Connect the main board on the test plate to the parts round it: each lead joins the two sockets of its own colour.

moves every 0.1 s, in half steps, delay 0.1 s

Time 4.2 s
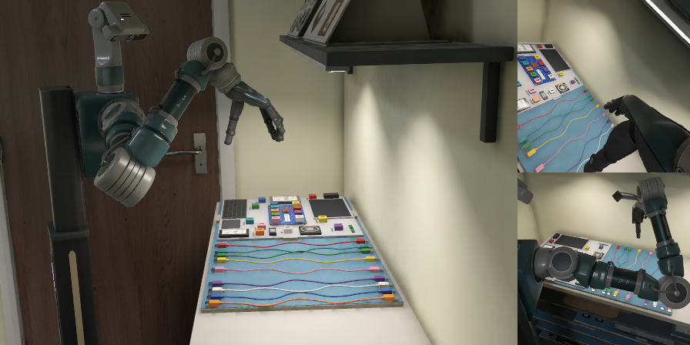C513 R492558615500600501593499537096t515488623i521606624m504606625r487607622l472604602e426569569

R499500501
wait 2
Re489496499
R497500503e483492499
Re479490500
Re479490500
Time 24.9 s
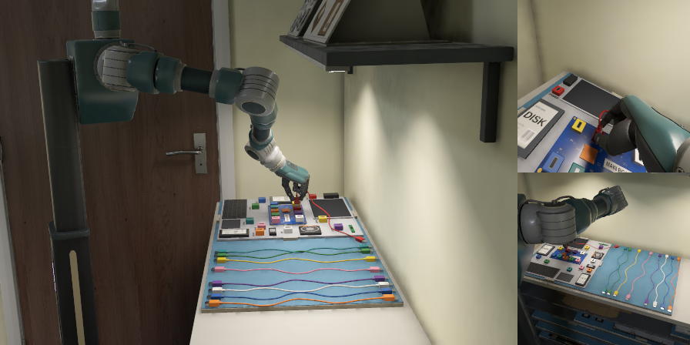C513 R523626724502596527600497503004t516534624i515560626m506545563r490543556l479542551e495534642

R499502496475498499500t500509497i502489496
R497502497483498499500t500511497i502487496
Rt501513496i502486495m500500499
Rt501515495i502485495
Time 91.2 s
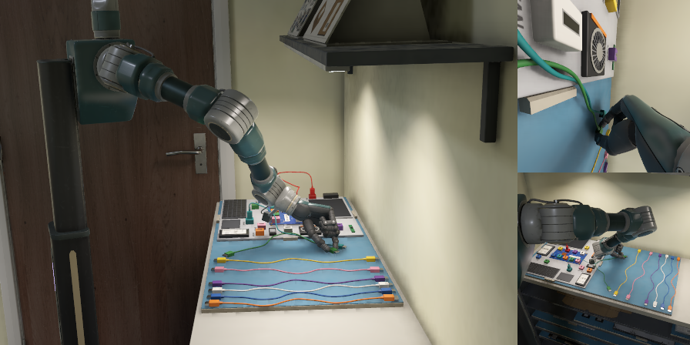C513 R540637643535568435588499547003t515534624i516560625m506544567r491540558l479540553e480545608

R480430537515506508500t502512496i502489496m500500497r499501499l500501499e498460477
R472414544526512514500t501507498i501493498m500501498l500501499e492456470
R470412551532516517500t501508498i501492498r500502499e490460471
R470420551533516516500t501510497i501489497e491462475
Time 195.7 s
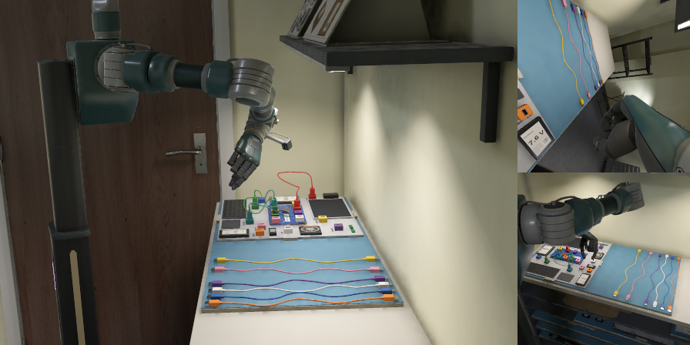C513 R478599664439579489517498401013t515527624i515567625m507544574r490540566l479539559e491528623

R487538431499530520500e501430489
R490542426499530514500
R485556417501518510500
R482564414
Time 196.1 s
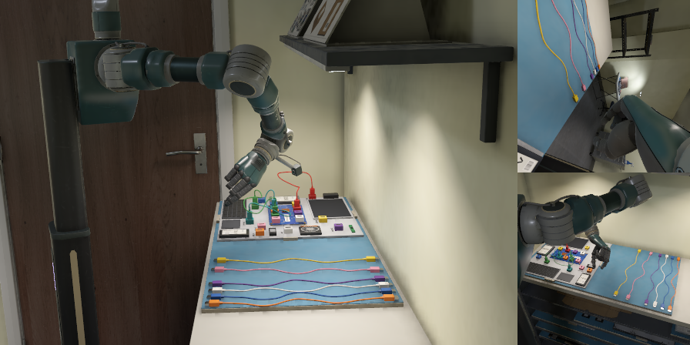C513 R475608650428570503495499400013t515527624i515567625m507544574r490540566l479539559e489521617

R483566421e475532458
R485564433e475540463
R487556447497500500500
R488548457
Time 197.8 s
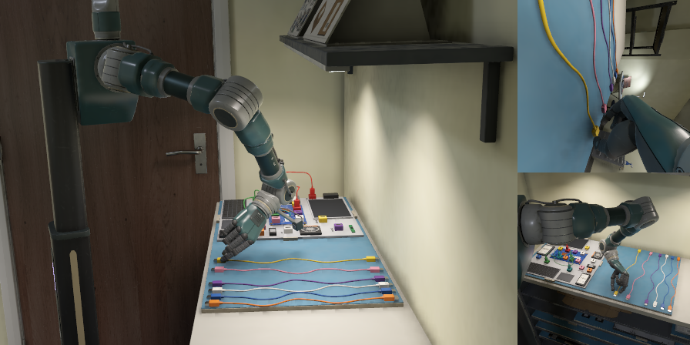C513 R473636628426567504494500400013t515527624i515567625m507544574r490540566l479539559e482538608

R499506501
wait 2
Rt500503500i500497500
Rt500505500i501495500
Rt500505500
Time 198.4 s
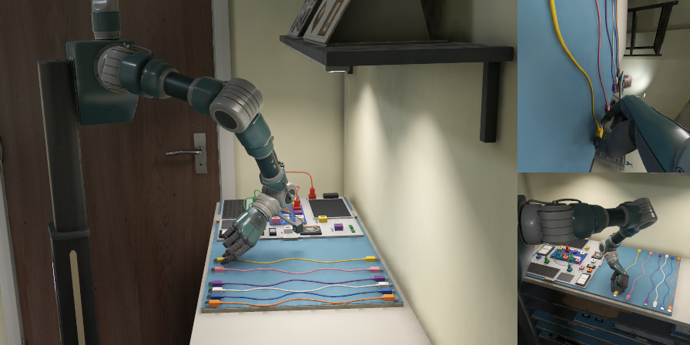C513 R473637628426567505494500400013t515527624i515566625m507544574r490540566l479539559e483539609

Rt500505500i500495500
Rt500505500i500495500
Rt500505500i500495500
Rt500503499i500497499
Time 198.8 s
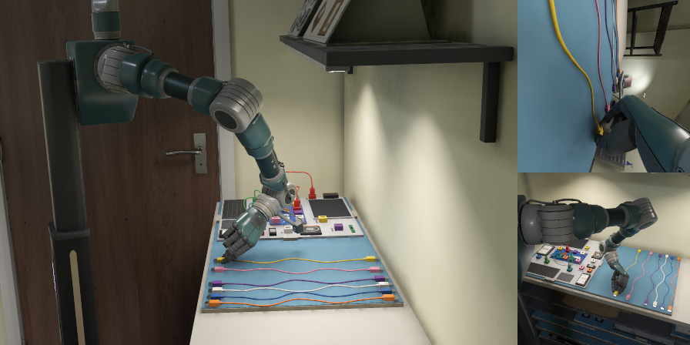C513 R473637628426567505494500400005t515532625i515561626m507544574r490540566l479539559e483539609

Rt501507497i501493497m500500498r500501498l500501499
Rt501511496i502489496m500500497r500500497l501500497
hold
Rt501511497m500500497r500500497l501501497
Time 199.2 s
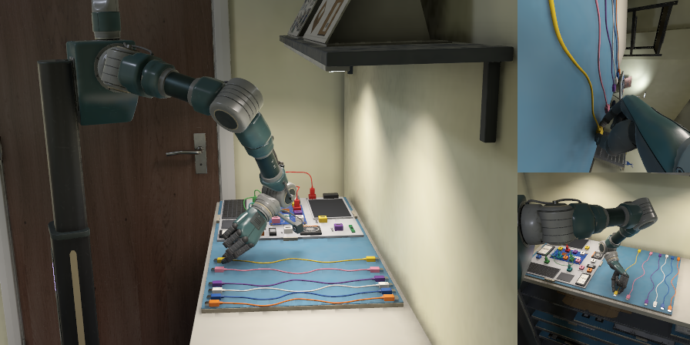C513 R473637628426567505494500400003t515533624i516560625m507544573r490540565l479539558e483539609

Rm500500497r500500497l501500497
Rm500500497l500500498
Rm500500497r500500497l500500498
hold
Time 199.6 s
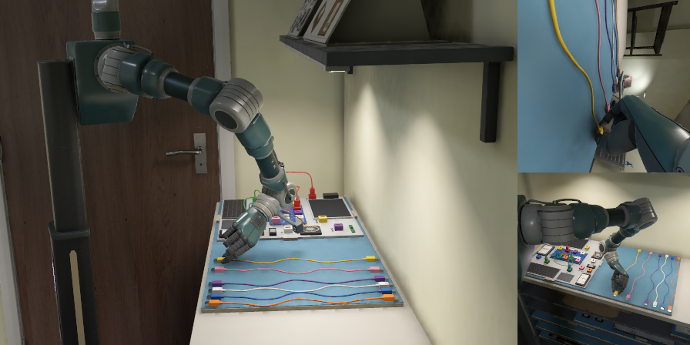C513 R473637628426567504494500400003t515534624i516560625m507544569r490540561l479539554e483539609

Rm500500497r500501497l500501498
hold
R500496503t502513496i502487496m500500497r500501498l500501498
R508482512501498499500t502516494i502484494m500500497r500501498
R517466522500494494500l500501499
R526454535499484487500t502517495i503483494m500501498r500501499
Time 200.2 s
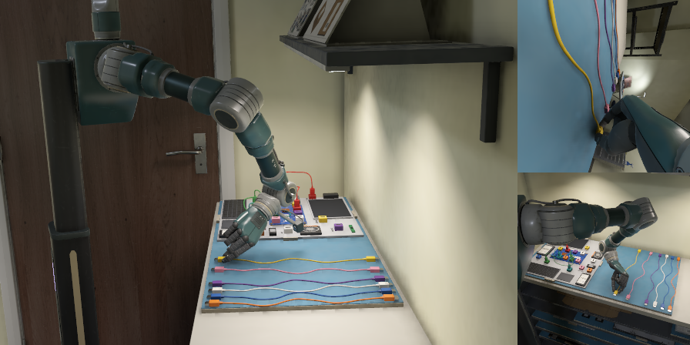C513 R474636629426567504495501400003t515534624i516559625m507544564r490541557l478541551e483538609

R533452543500474482500r499502499
R537454547501470477500
R536460546503468476500e516470521
R533468543503468476500e516474524
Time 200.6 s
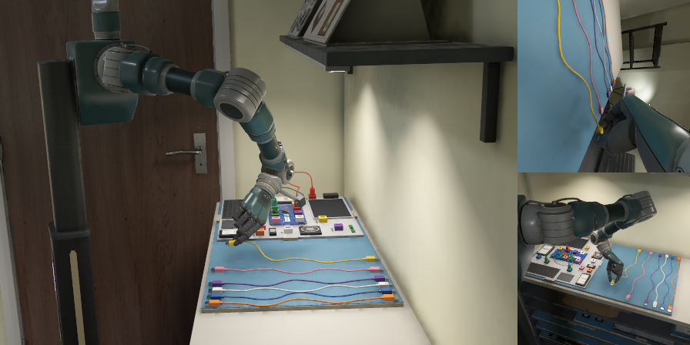C513 R481627637435576494511501401003t515534624i516559625m507545562r490543556l478541551e485533611

R533472543504468478500e514474522
R532476544507468478500
R530480543508468476500
R530484540510468478500
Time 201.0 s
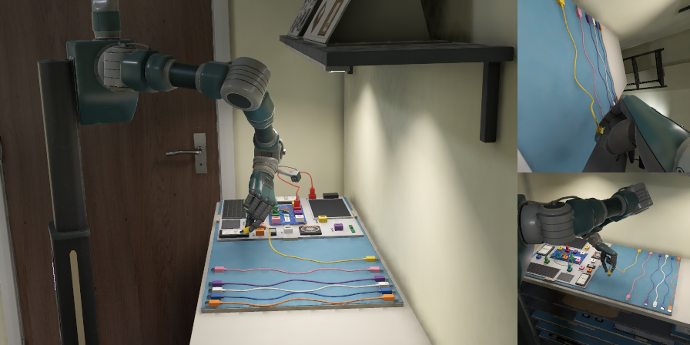C513 R489621645452586483534500406003t515534624i516560625m507545562r489543556l478542551e489527616

R532484539510470478500
R530486540511470479500
R529488538514468480500
R528492537515468481500
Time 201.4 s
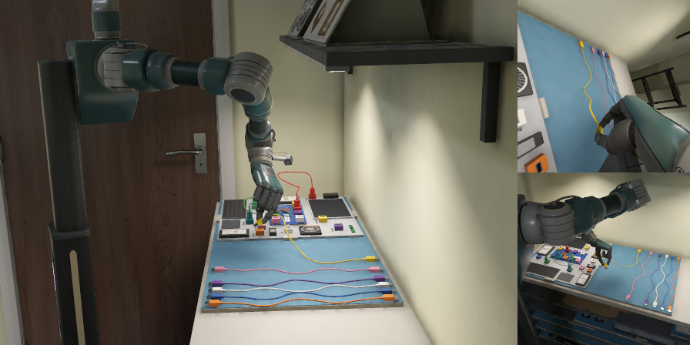C513 R497619653470593480554499416003t515534624i516560625m507545562r489543556l478542551e490525619

R529492536515468481500e494504487
R531494534515468481500e491508481
R531496534517468482500e487514474
R529498536518468484500e485518471
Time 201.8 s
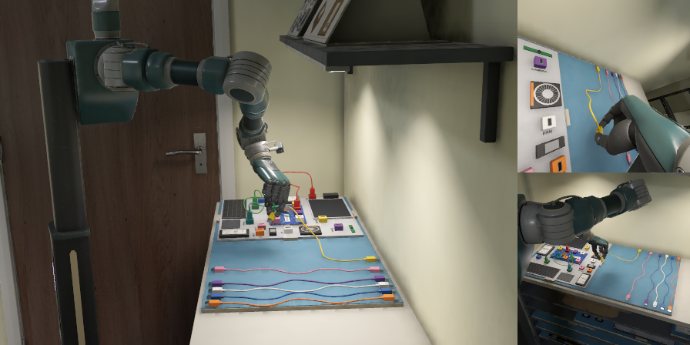C513 R505617661487598486572499430003t515534624i516560625m507545562r489543556l478542551e489525617

R532498536519468485500e486508472
R532498536521468487500
R533498537521468487500
R535500536522470488500
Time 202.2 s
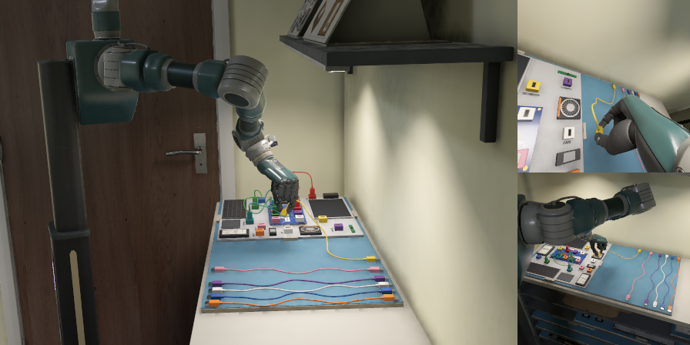C513 R512617668500600498586499449003t515534624i516560625m507545562r489543556l478542551e487526612

R536500535523470490500
R538500536523468490500
R539502538523468493500
R542504541524468494500e492502488
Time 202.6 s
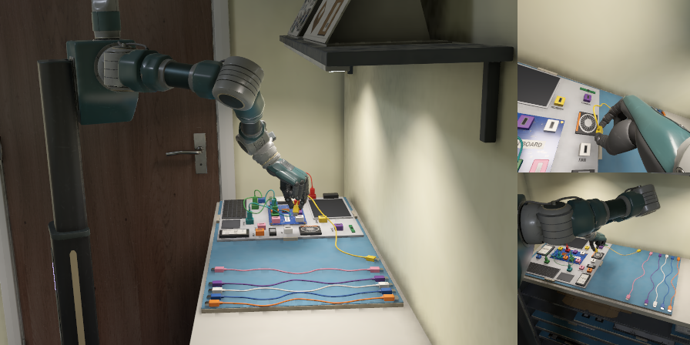C513 R521617676506599514595498469003t515534624i516560625m507545562r489543556l478542551e484527608

R546506542524470494500e499502499
R546506542523470496500
R544508543520474498500
R543510542513482499500
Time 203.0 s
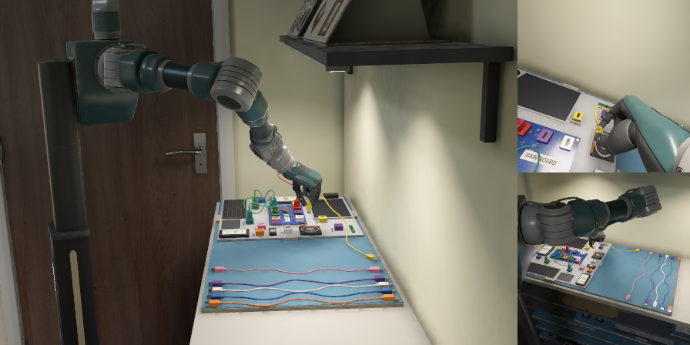C513 R531618686505595532600498491003t515534624i516560625m507545562r489543556l478542551e483527607

R539512540507492499500
R529512533
R519512524503500500500
R508506512
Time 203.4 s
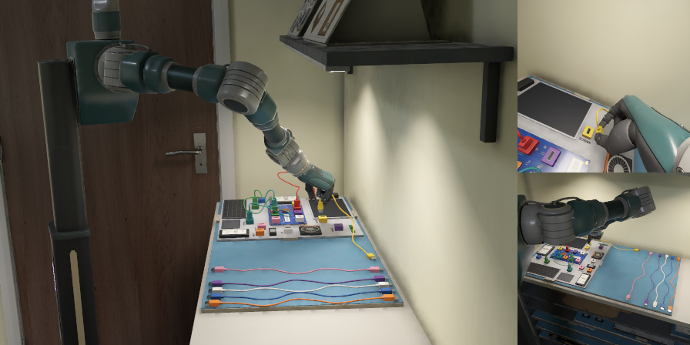C513 R539621694502592538600498499003t515534624i516560625m507545562r489543556l478542551e487530613

hold
hold
hold
hold
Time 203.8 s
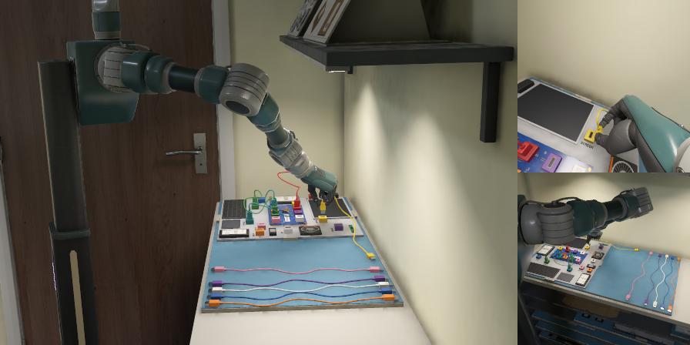C513 R540622695502592539600498499003t515534624i516560625m507545562r489543556l478542551e487531614

R497500508499500499500e506498513
R498500515
R499502523499500499500
R497506524497500500500
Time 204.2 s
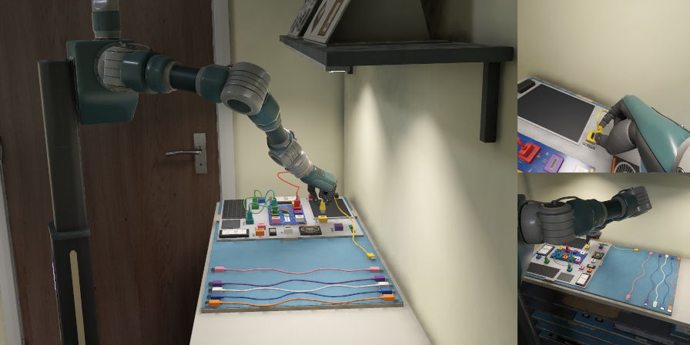C513 R540622697502592538600498500003t515534624i516560625m507545562r489543556l478542551e488530616

R496510520
R495512515499500499500
R497510508
R498508504
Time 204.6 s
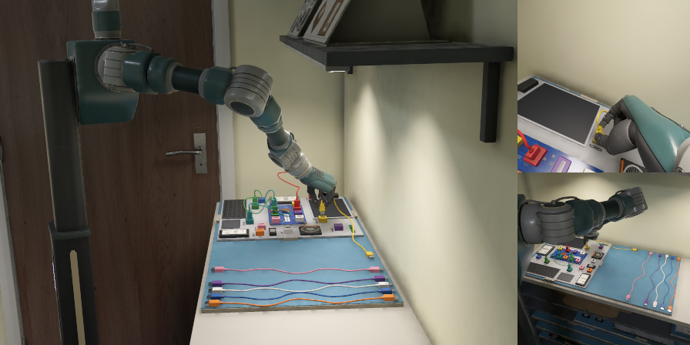C513 R540624701503593537600497500003t515534624i516560625m507545562r489543556l478542551e490532620

R500504503
R499504501
R496502501
R494502500
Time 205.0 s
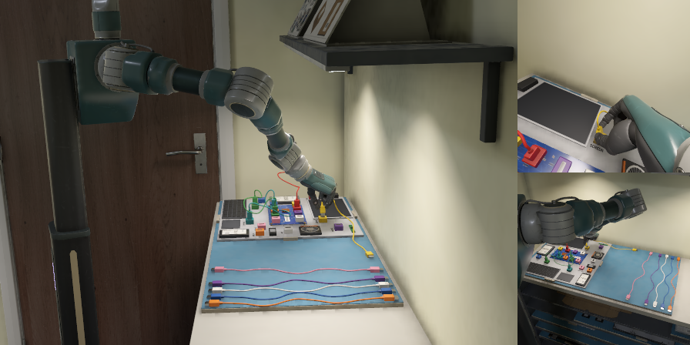C513 R541626701503593537600497499003t515534624i516560625m507545562r489543556l478542551e490534621

hold
R497502500497500500500
R499502499489498499500
R499500499480496499500
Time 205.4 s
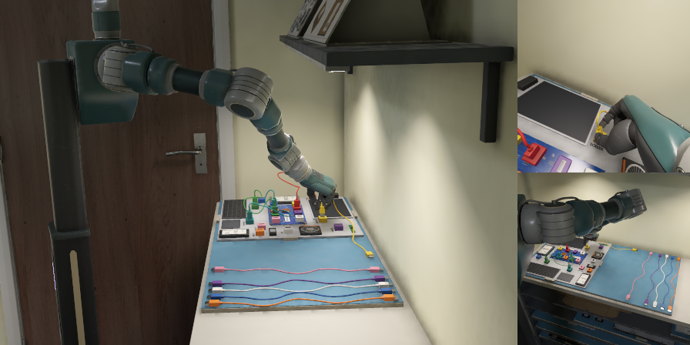C513 R540626701503593536600497500003t515534624i516560625m507545562r489543556l478542551e490534621

R499500496475496499500
R499500496473496500500e509492522
R499500493473496500500
R496502493475498499500
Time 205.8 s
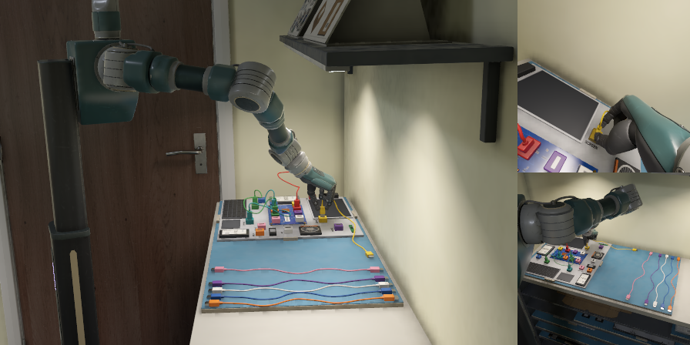C513 R540626700502598519600497503003t516534624i516559625m507545562r489543556l478542551e492531626

R496500496485498498500t501518494
R497500500
hold
hold
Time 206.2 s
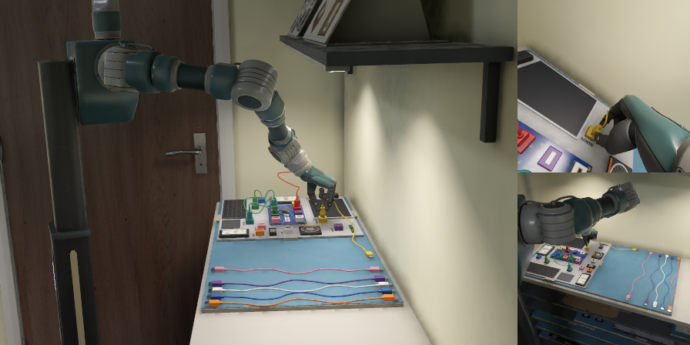C513 R540627698503599510600497505003t516534624i516560626m507545562r489543556l478542551e493530628

hold
hold
hold
hold
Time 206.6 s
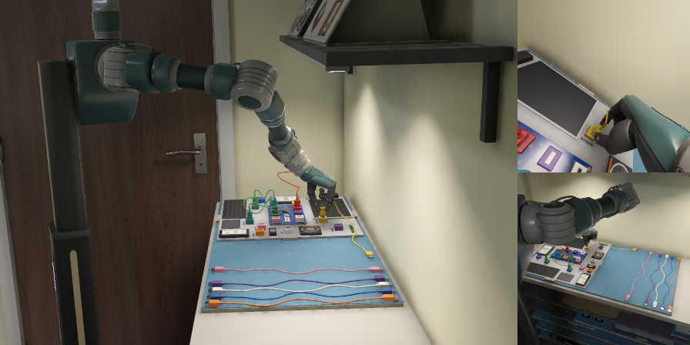C513 R540627698503599510600497505003t516534624i516560626m507545562r489543556l478542551e493530628

hold
hold
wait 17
R497500503495502497500
R496502504490502495500
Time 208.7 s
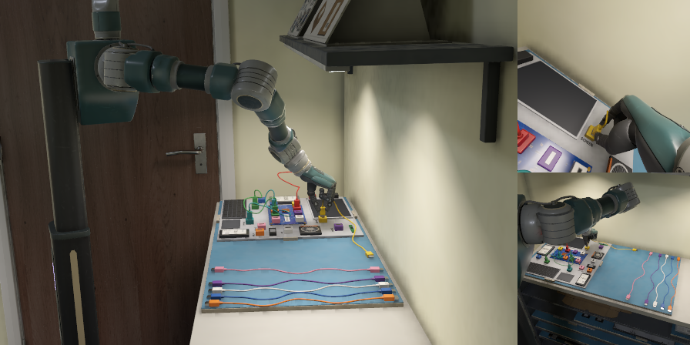C513 R540627698503599510600497505003t516534624i516560626m507545562r489543556l478542551e493530628

R496502504492500494500
R496504501
R497506500
R497506500500500503500
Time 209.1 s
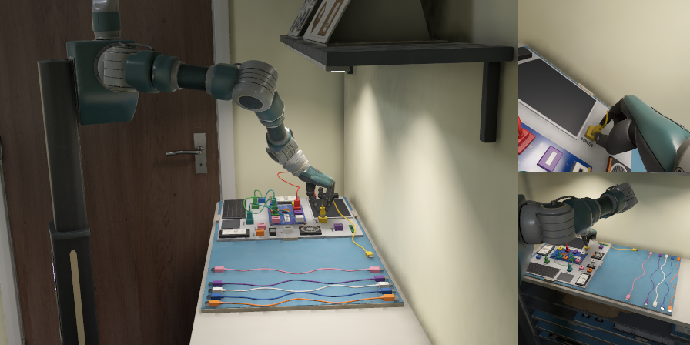C513 R540627699506600506600494505003t516534624i516560626m507545562r489543556l478542551e493531631

hold
hold
R497506500
hold
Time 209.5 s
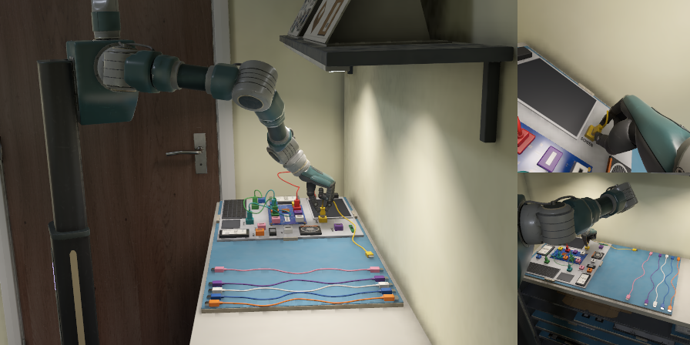C513 R540627699505600506600495505003t516534624i516560625m507545562r489543556l478542551e494531631

Rt501521492i504479491
R496504501496500498500t503531485i506469484m500500501
R497504503493500498500t503534483i505467482
Ri503467482
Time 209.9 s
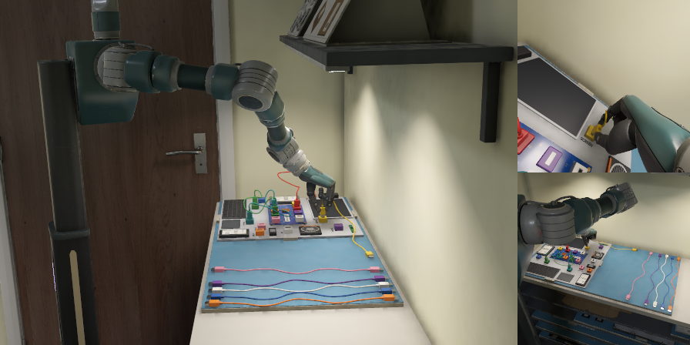C513 R540627699505600505600494505002t516535624i518559625m507545563r489543556l478542551e494531631

R496508501
R496512498500500497500m500500499
R496516498
R496520498499500499500
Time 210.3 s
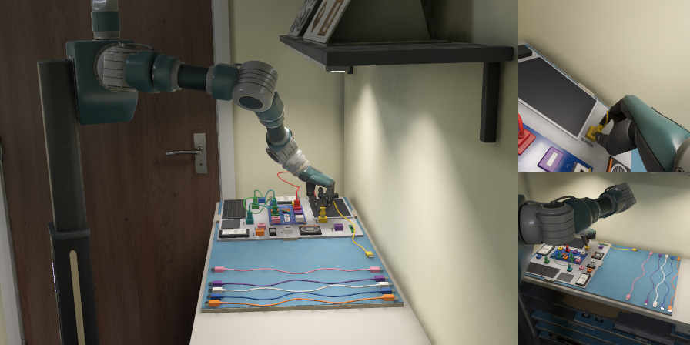C513 R540627699507600504600493505002t515535624i516559625m507545563r489543556l478542551e494531632

R496522498499500499500
R492524497499498493500
R492526497498498491500
R497526497497500505500
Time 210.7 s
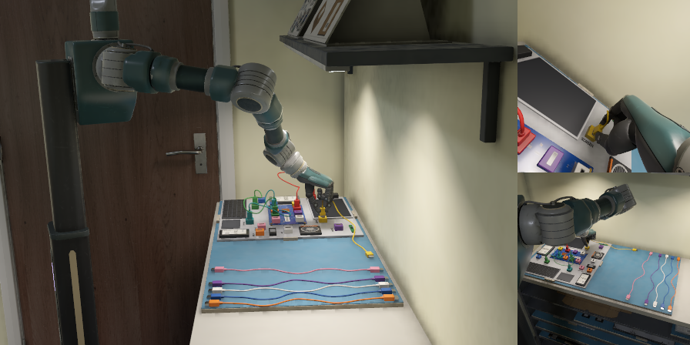C513 R540628699511599504599489505002t515536624i516559625m507545562r489543556l478542551e494532632

R501522499499500520500
R499520501500500506500
R491516502499500487500
R494516500500500497500
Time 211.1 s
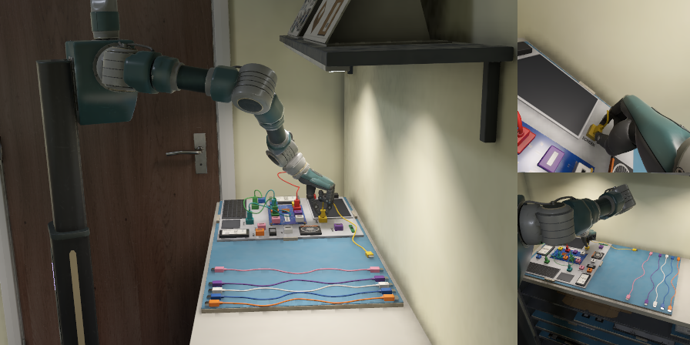C513 R540629699508600503600492504002t515535624i516559625m507545562r489543556l478542551e494533633

R500516500499498514500
R497516497498498507500
R492518497498500489500
R493518498499500490500
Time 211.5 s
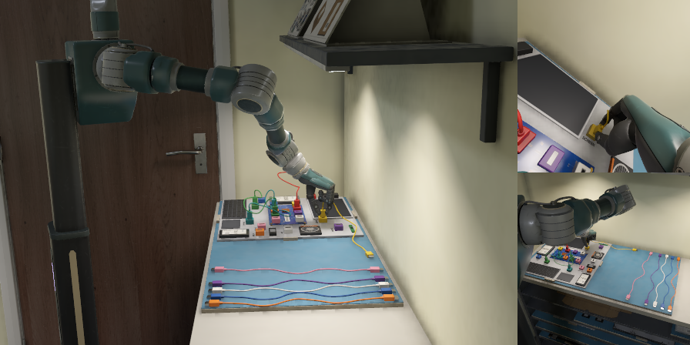C513 R540629699506600503600494505002t515535624i516559625m507545562r489543556l478542551e494533632

R496518498500500503500
R497518500500500508500
hold
hold
